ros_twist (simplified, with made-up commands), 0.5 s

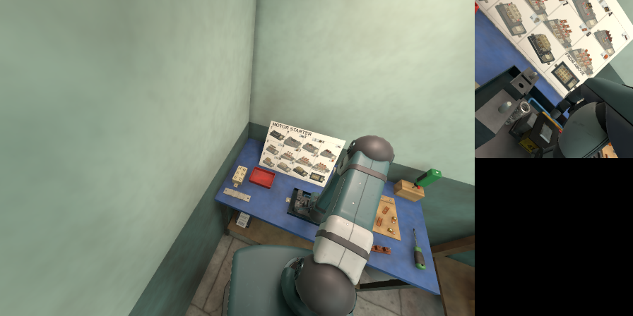R 457 -181 49, 10 -14 -98, 93 -34 15, 33, tips 15 13 124, 16 80 125, 7 44 74. Base. Camera 16 180 956, 62 6 -78, 9 -100 0

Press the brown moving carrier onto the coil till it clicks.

twist: {linear: {x: 0.001, y: 0.000, z: 0.070}, angular: {x: 0.00, y: 0.00, z: 0.00}}
gripper: {position: 0.032}
thumb: {thumb_x: 0.000, thumb_y: 0.002, thumb_z: 0.000}
index: {index_x: 0.000, index_y: 0.000, index_z: 0.000}
middle: {middle_x: 0.000, middle_y: 0.000, middle_z: 0.000}
cmd_vel: {linear: {x: 0.000, y: 0.000}, angular: {z: 0.000}}
